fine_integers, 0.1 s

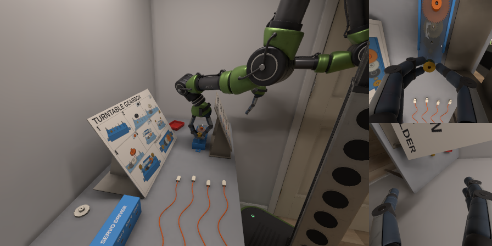R 357 -147 182, 68 19 -71, 68 18 71, 126, tips 0 -75 146, 12 74 147, -12 74 147. L 397 160 84, 0 0 -100, -86 -51 0, 20, tips 0 19 145, 12 -18 147, -12 -18 147. Base. Camera -22 749 443, 61 -69 -39, -75 -66 1
35688,-14673,18150,15477,20160,8366,12610,0,-7490,14557,1151,7365,14673,-1151,7365,14673,39704,16005,8450,-27284,15478,2,2003,0,1908,14546,1152,-1787,14664,-1152,-1822,14651,0,0,0

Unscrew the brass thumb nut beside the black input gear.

35677,-14667,18158,15473,20156,8371,12610,0,-7483,14560,1151,7360,14675,-1152,7360,14675,39660,16000,8430,-27290,15467,20,1433,0,1535,14548,1151,-1861,14658,-1151,-1448,14654,3,-15,0
